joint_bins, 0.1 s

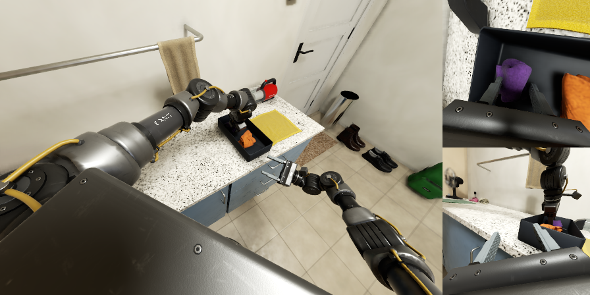R joints 41 14 -48 44 -63 48 158, 539 -10 314, 0 100 9, 93 -3 38, 70. L joints 82 4 -122 41 -56 -10 -80, 740 235 293, 39 28 -88, -47 -76 -45, 56. Torso joints 813. Base. Head 25 52. Camera 118 32 914, 56 26 -79, 42 -91 0

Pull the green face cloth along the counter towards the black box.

128 128 128 128 128 128 128 161 129 129 130 128 128 134 125 130 128 128 128 128 128 128
